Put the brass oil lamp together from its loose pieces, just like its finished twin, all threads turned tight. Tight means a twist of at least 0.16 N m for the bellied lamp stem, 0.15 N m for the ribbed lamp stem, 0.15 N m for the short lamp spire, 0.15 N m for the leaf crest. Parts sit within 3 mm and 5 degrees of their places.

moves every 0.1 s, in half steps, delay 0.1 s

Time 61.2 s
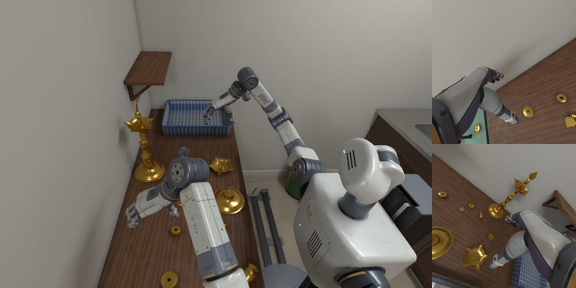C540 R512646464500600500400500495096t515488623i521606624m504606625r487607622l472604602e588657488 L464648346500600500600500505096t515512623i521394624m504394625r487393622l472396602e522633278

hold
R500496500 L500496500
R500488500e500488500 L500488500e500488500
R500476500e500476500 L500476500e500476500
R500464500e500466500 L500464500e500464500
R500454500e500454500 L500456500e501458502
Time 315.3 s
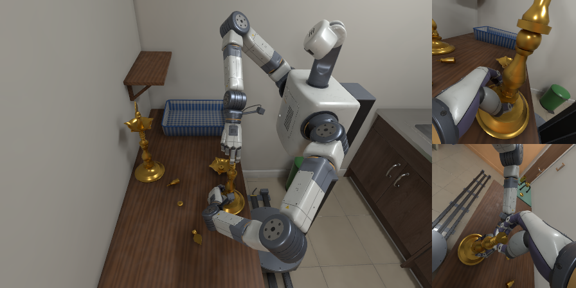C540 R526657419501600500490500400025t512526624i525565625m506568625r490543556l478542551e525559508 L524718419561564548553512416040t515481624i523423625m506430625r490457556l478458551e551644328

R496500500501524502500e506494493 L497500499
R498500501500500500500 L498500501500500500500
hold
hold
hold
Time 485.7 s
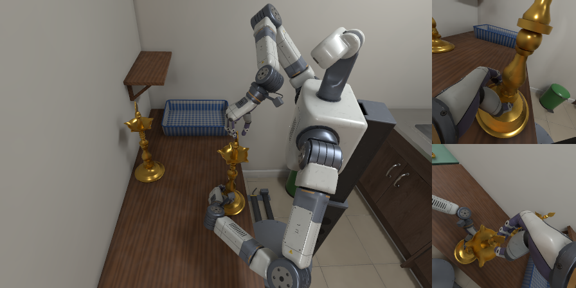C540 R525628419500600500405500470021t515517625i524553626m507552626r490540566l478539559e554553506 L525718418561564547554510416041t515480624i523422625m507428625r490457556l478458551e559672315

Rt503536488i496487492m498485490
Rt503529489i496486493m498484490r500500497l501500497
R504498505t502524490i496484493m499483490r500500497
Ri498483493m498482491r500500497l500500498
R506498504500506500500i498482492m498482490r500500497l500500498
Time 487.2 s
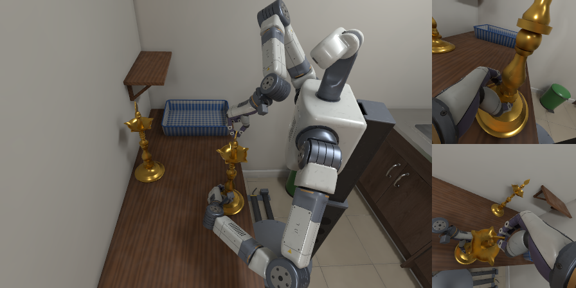C540 R525628420499600500406499534000t516535622i524549624m506548625r490542556l478542551e557547487 L524718419561564547554510416040t514480624i524421625m506427626r490457556l478458551e559672315

R506502495499524498500e478518486
R506500495500518500500e484514485
R508500494500516500500m497481487e485514487
R506502493500512500500
hold
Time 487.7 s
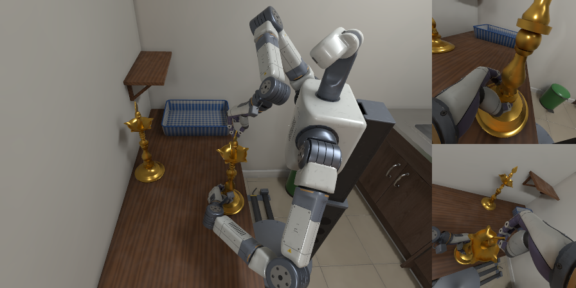C540 R525628420500600500416499554000t516535622i523548624m507549626r490543556l478542551e551552484 L524718419561564547554510416040t514479624i524421625m506427626r490457556l478458551e559672315

hold
hold
R503500496500500500500
hold
hold
hold
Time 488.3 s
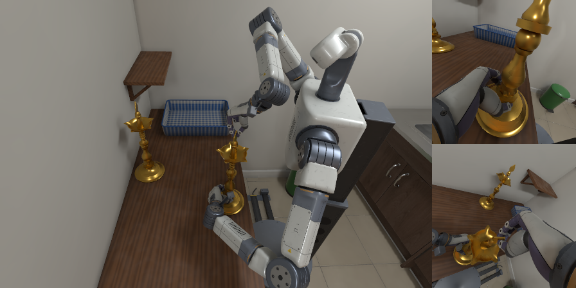C540 R525628421499600501417499556000t515535622i523548624m507549625r490543556l478542551e550552484 L525718419561564547554510416040t514479624i524421625m506427626r490457556l478458551e559672315

Rt503522491i497490495m497482489
R502500495t501510497i499496498m499492496 L501500497
Rt500499500i500501500m500501500
Rt500497500i500503500m500503500
Rt500496500i501505500m500504500
Rt500486501i500519501m500518500r500498504l501498502
Rt500485502i500520501m499524499l500499503 L499500498
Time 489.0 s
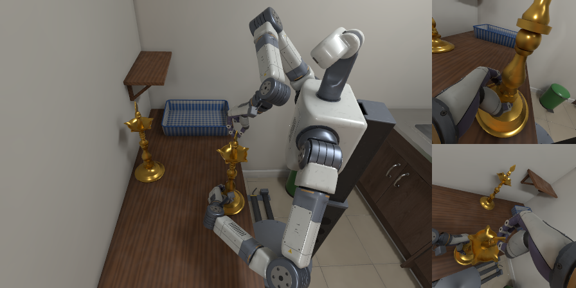C540 R525628420499600501417499556012t515529623i525555624m507556626r490543556l478541551e550552483 L525718419561564547554510416040t514479624i524421625m506427626r490457556l478458551e559672315

Rt500491502i499517501m499518499r500498507l501498506
Rt500499501m499507499l500500504
Rl500500502
Rr500500502l500500502
Rr500500502
Rr500500502
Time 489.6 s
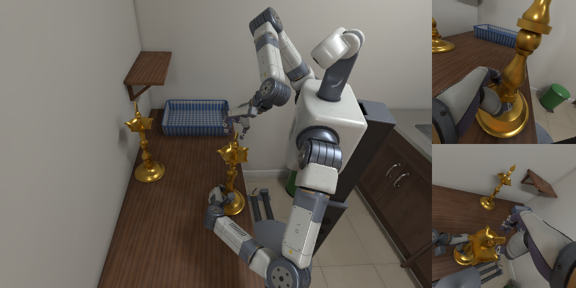C540 R525628420499600501417499556037t515521624i524572625m506573625r490541565l478540558e550552483 L525718418561564547554510416040t515480624i524421625m506427626r490457556l478458551e559672315

Rr500500502l500500501
hold
R500500500500498500500
R504500498499496498500l501499501
R504500498497490499500
R500502500498482501500
R499502503500464500500
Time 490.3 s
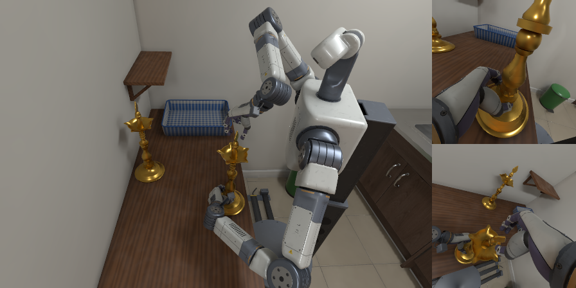C540 R525628419500600500413500550037t515521624i524572625m506573625r490541566l479539560e550553485 L525718418561564547554510416040t515480624i524421625m506427626r490457556l478458551e559672315

R499500503500444500500
R499500503500422500500
R501500502499408498500e487536595
R499500503499402498500
R499500503498398501500
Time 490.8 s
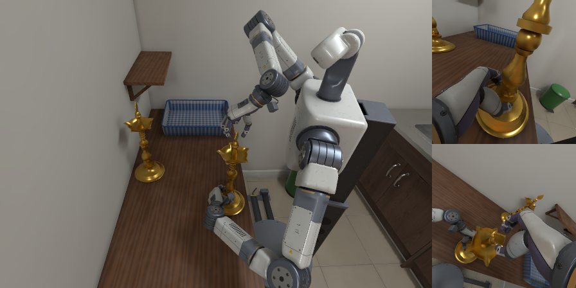C540 R525628419501600500402501482037t515521624i524572625m506573625r490541566l479539560e547561505 L525718418561564547554510416040t515480624i524421625m506428626r490457556l478458551e559672315

R499500503498398501500e488576596
R499500503500398500500
R498500501500400500500
R498502501500402500500e468608539
R498500501500402500500e459618517
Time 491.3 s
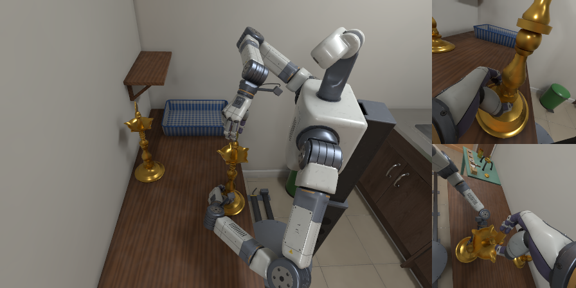C540 R526628419500600501453501412037t515521624i524572625m506573625r490541566l479539560e541583524 L525718418561564547554510416040t515480624i524421625m506428626r490457556l478458551e559672315

R499502503499402498500
R498502501500402500500
R500500500498400501500
R500500500498396501500e466540443
R498502501500398500500
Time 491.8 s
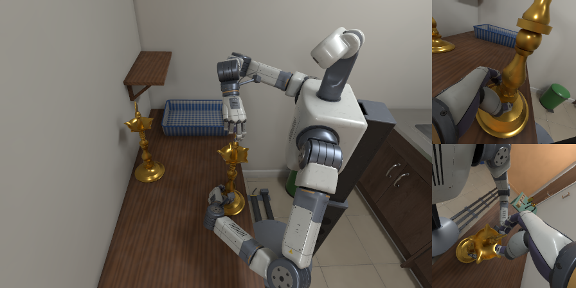C540 R526628419500600500540500408037t515521624i524572625m506573625r490541566l479539560e532604516 L525718418561564547554510416040t515480624i524421625m506428626r490457556l478458551e559672315

R498500501500396500500e468512413
R500500500500398500500
R500500500501422502500
R500500500501462502500
hold
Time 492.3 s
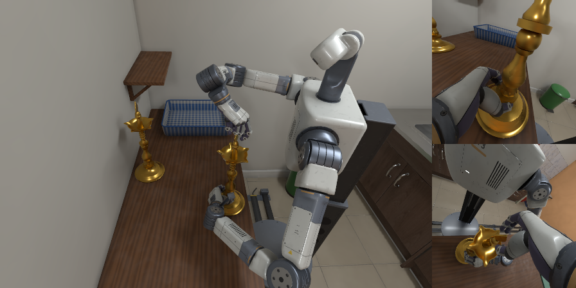C540 R525628419500600500590500456037t515521624i524572625m506573625r490541566l479539560e526607499 L525718418561564547554510416040t515480624i524421625m506428626r490457556l478458551e559672315

hold
hold
hold
Rt500505500i500495500m500496500
hold
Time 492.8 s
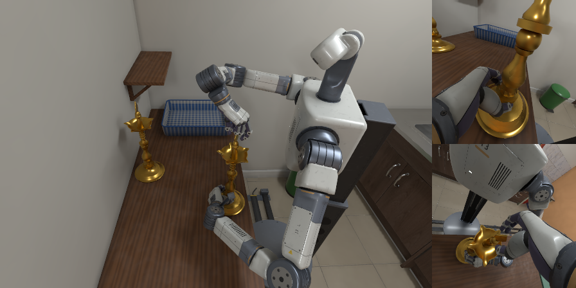C540 R525628419500600500590500457035t515522624i524571625m506573625r490541566l479539560e526607498 L525718418561564547554510416040t515480624i524421625m506428626r490457556l478458551e559672315

Rt500505500i500495500m500496500
Rt500504500i500495500m500496500
Rt500504500i500495500m500496500
Rt500504500i500495500m500496500
Rt500504500i500494500m500496500
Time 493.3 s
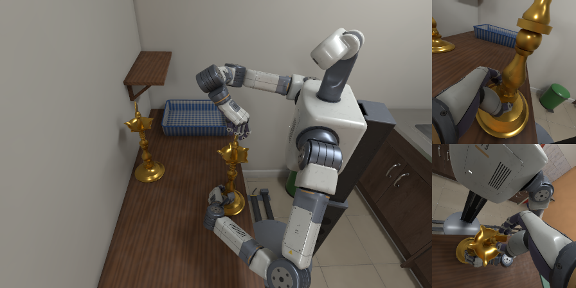C540 R525628419500600500590500457021t515529624i524563626m506566625r490541566l479539560e526607498 L525718418561564547554510416040t515480624i524421625m506428626r490457556l478458551e559672315

Rt500504500i500495500m500496500
Rt499504500i500494500m500496500
Rt499504500i500494500m500496500
Rt500504500i500499500m500496501
Rt500505500m500496500
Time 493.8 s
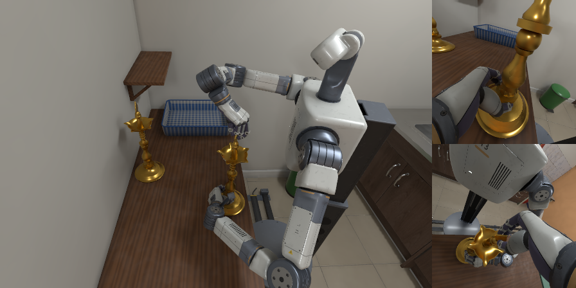C540 R526628419500600500590500457009t515535624i524557626m506560625r490541566l479539560e526607498 L525718418561564547554510416040t515480624i524421625m506428626r490457556l478458551e559672315

R497502504t500505500m500495500
Rt500505500m500494500
Rt500505500m500499500
Rt500504498i499496498m500497498
Rt502516493i498489496m499491495r500500498l500501498
